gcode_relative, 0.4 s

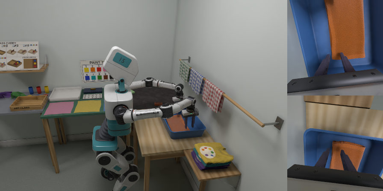R 620 -134 70, 10 7 -99, -99 1 -10, 47. L 624 100 63, 10 -7 -99, -100 0 -10, 44. Base. Camera -34 -1416 1024, 18 88 -44, 98 -18 2

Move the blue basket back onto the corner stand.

T1 G91 G1 X-31.5 Y-17.9 Z43.8 A0.4 B0.1 C0.0 S46.8
T2 G91 G1 X-18.6 Y-9.7 Z30.0 A0.6 B-0.1 C0.3 S44.2
